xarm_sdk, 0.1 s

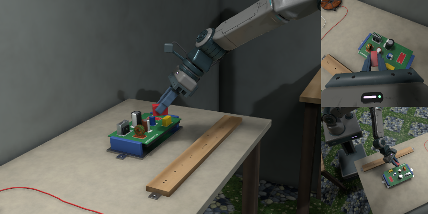R 599 385 113, 50 43 -75, 65 -76 0, 17. Camera -1 1240 490, 54 -77 -34, -83 -56 -4
arm.set_servo_cartesian([599.3, 385.4, 113.1, -179.7, -41.6, 40.3])
arm.set_gripper_position(132)

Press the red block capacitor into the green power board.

arm.set_servo_cartesian([621.7, 363.0, 112.8, -180.1, -41.8, 31.0])
arm.set_gripper_position(1)
